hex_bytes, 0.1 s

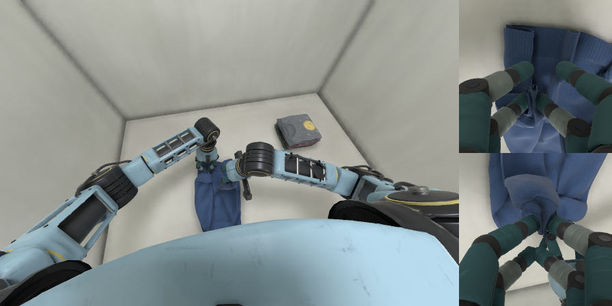R 4 523 210, -29 93 21, -94 -23 -26, 0, tips 18 -1 131, 19 15 131, -19 4 131, -19 -5 132. L -103 624 290, -13 98 -14, 97 15 18, 20, tips 19 27 131, 19 -10 131, -19 -11 133, -19 5 132. Base. Camera 1479, 0 87 50, 100 0 0

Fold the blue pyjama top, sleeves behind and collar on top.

800800800800800800FFF80080080080080080080080080080080080081080A7BA7B98457F9D2C800800800800800800800800800800800800800800800
